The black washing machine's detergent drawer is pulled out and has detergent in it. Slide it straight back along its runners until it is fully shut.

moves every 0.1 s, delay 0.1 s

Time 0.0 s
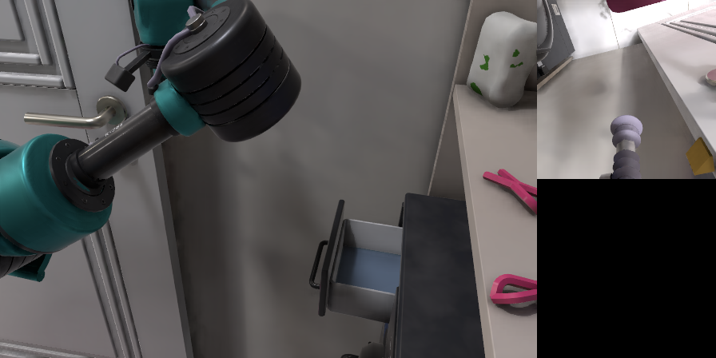C534 R463578406500600500403500526040e492533342

hold
R505501499500500498500
R512502496499501494500
R522504493499502489500
R530506490499502484500
R534509489498502482500
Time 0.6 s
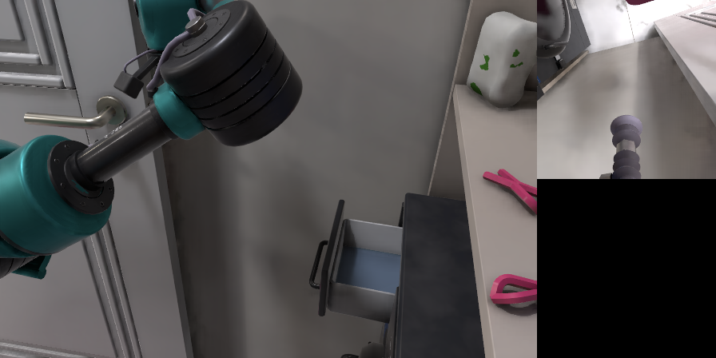C534 R472580403515599499405515528040e492534339

R534511488498502482500
R533514488498502481500
R531517488499503481500
R530519487498503481500
R529521487498502481500
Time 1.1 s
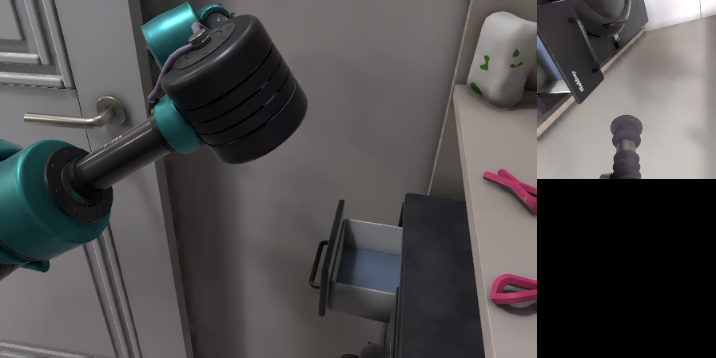C534 R490589397548588494417547531040e493535335

R526524487498502481500
R524526487499503481500
R522528488499502482500
R520529488498502482500
R517531488498502482500
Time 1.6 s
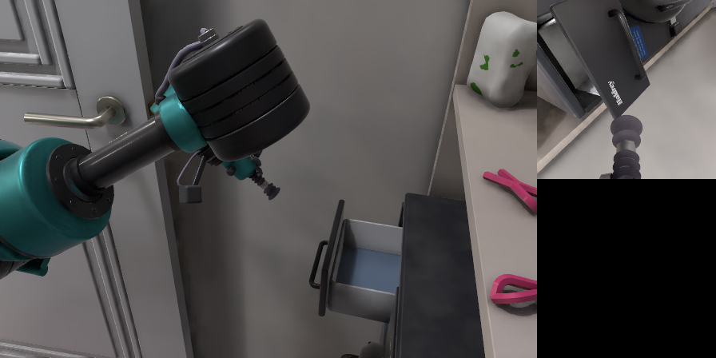C534 R503603390575566489440573532040e494536341

R515532488498502482500
R512530489499502483500e503516534
R508526491499502486500
R506521494499502489500
R504515496499501492500
